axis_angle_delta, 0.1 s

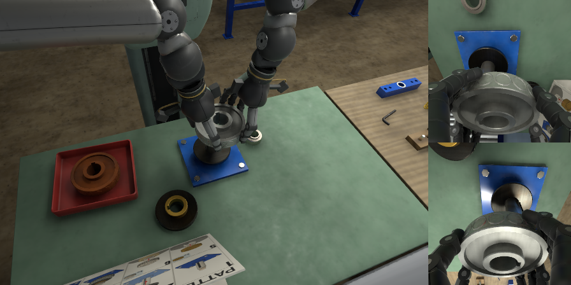R 441 22 191, -3 24 -97, -99 -11 0, 103, tips 0 -58 146, 23 39 147, 0 62 147, -23 70 147. L 442 107 192, -3 -24 -97, 100 -10 -1, 96, tips 0 55 146, 23 -31 146, 0 -59 147, -23 -69 146. Base. Camera 855 -131 716, -56 24 -80, 35 94 4

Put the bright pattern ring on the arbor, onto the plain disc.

right position: -2.4 0.1 1.0; rotation: 0.95 0.14 0.30 1.0; gripper: 8.8; thumb: 0.0 3.1 -0.1; index: 0.0 -1.4 -0.2; middle: 0.0 -1.8 0.2; ring: 0.0 -1.9 0.4
left position: -2.4 -1.5 0.9; rotation: -0.82 -0.13 -0.55 0.9; gripper: 8.1; thumb: 0.0 -3.0 -0.3; index: 0.0 1.0 -0.3; middle: 0.0 1.7 0.1; ring: 0.0 2.0 0.3
base: 0.0 0.0 0.0
